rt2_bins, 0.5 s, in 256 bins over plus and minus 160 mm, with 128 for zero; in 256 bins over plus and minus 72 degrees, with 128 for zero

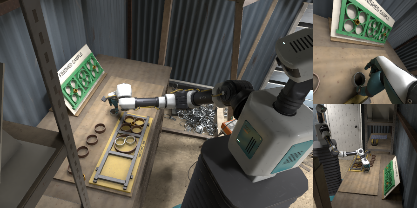R 410 -640 65, 1 -2 -100, 26 -96 2, 38, tips 15 10 125, 14 84 125, 6 44 74, -10 40 66, -21 39 59. Base. Camera 550 323 959, -29 -69 -66, -94 32 9

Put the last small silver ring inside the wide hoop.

0 127 129 111 128 128 127 152 128 128 128 128 128 128 128 128 128 128 128 128 128 128 128 128 128 128
